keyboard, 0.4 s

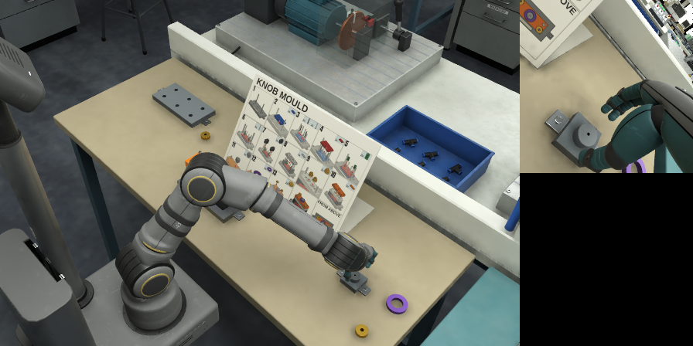R 236 1099 755, -1 100 0, 72 0 70, 51, tips 13 8 104, 18 72 106, 4 72 105. Base. Camera 1151, 0 71 70, 100 0 0

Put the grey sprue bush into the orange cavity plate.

> a1 f6 x2 thumb 0 3 0 index 0 -3 0 middle 0 -4 0
